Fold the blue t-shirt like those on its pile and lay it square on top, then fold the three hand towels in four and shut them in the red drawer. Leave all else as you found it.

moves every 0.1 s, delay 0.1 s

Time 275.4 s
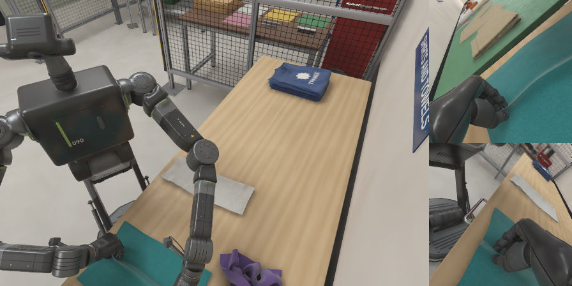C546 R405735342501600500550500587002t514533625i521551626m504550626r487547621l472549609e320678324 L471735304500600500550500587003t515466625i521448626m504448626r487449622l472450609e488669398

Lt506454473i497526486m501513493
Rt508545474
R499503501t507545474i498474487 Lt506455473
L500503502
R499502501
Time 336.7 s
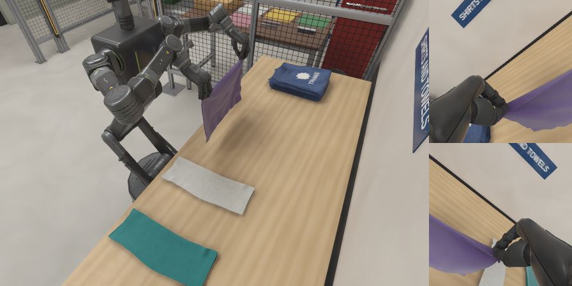C546 R488656470514599493587484453000t516542625i521548625m508551625r488547621l473549609e427624414 L530656548514599493413515547000t514457624i521452625m504444628r488453621l473451610e496647633

R480520503503500505500 L480519503502500505500
R484523501503500506500 L484523501503500505500
R491523497503500506500 L491523497503500505500
R503523490502500505500 L503523491503500505500
R514522486502500504500 L515522486503500504500
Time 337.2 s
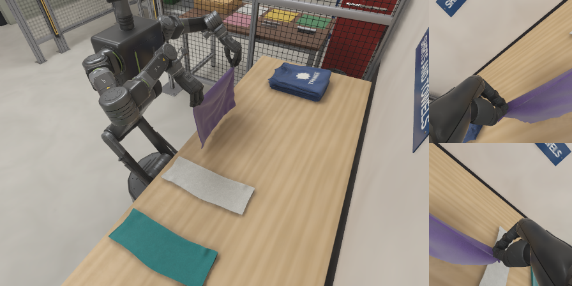C546 R479667472505600497588494452000t516542625i521548625m508551625r488547621l473549609e424626412 L521667549506600497412506548000t514457624i521452625m504445628r488453621l473451610e494648636

R521521484502500503500 L521520484502500503500
R522520485502500503500 L522520485502500503500
R521520486 L522520487501500503500
R522519487501499502500 L521520488501500502500
R522519488501499502500 L521519489501500501500
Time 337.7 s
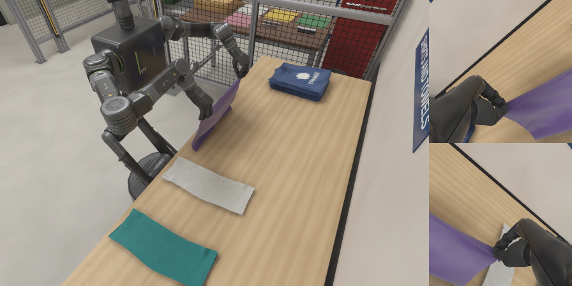C546 R489679464499600501588502452000t516542625i521548625m508551625r488547621l473549609e422633410 L531679542498600501412498548000t514457624i521453625m504445628r488453621l473451610e499656627

R521519488501500502500 L521518488501500501500
R521519488501500501500 L522518488501500502500
R522519487501500501500 L521518487501500502500
R522518487501500501500 L521517488501500501500
R521517487501500501500 L521517488501500501500
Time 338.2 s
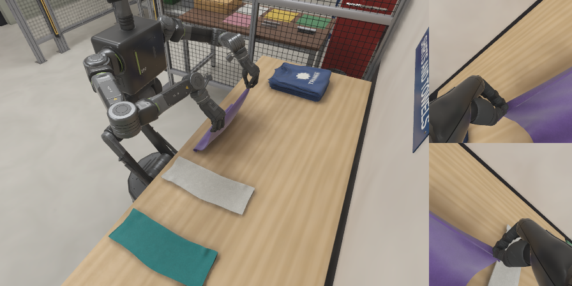C546 R501690458494600503588506452000t516542625i521548625m508551625r488547621l473549609e425639412 L543690535494600503413493548000t514457624i521453625m504445628r488453621l473451610e502662618

R521516488501500501500 L521517488501500501500
R521516488501500501500 L521516488501499501500
R521516488501500501500 L520515488
R521515488 L520515488500500500500
R521514488500500500500 L520514489500500500500
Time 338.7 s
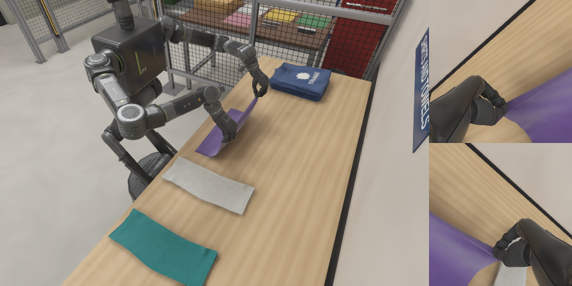C546 R512699451491599505587510452000t516542625i521548625m508551625r488547621l473549609e429644416 L555699529491599505413490547000t514457624i521453625m504445628r488453621l473451610e505666608

R520513489500500500500 L520513489501500501500e506499482
R519513489500500501500 L519513489e506499481
R519512490 L518512490
R518511490501500500500e510503510 L517511490500500500500
R517510490501500500500e511502511 L517510490500500501500
